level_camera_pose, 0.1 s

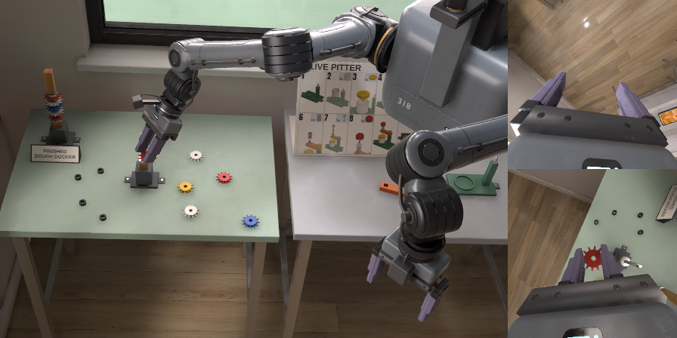R -189 1196 1199, -42 86 -30, -57 0 82, 32. L 307 929 632, 0 100 0, 72 0 -69, 94. Base. Camera 1390, 5 72 70, 100 -7 0
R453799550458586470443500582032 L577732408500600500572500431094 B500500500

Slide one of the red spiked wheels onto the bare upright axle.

R450795560453586477457500590026
